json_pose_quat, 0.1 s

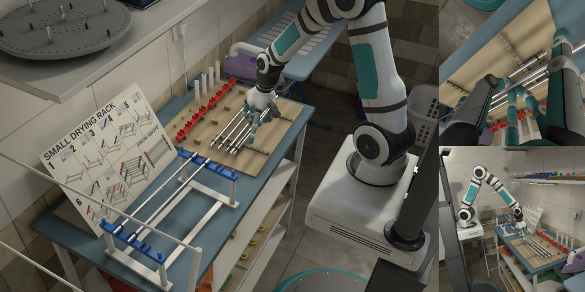R 492 -170 974, 15 1 -99, 99 1 15, 8, tips 0 -12 146, 100 -32 140, 6 10 147, -7 10 146, -95 -31 142. Base. Camera -2 918 1921, 38 -64 -67, -86 -51 0
{"arm": {"position": [0.492, -0.170, 0.974], "rotation": [0.050, 0.701, 0.709, 0.057], "gripper": 0.008, "thumb": [0.000, -0.012, 0.146], "index": [0.100, -0.032, 0.140], "middle": [0.006, 0.010, 0.147], "ring": [-0.007, 0.010, 0.146], "little": [-0.095, -0.031, 0.142]}, "base": [0.000, 0.000, 0.000]}

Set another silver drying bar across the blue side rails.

{"arm": {"position": [0.490, -0.125, 1.003], "rotation": [0.037, 0.705, 0.706, 0.056], "gripper": 0.000, "thumb": [0.000, 0.006, 0.134], "index": [0.101, -0.033, 0.140], "middle": [-0.002, -0.006, 0.136], "ring": [0.001, -0.004, 0.136], "little": [-0.091, -0.030, 0.145]}, "base": [0.000, 0.000, -0.001]}
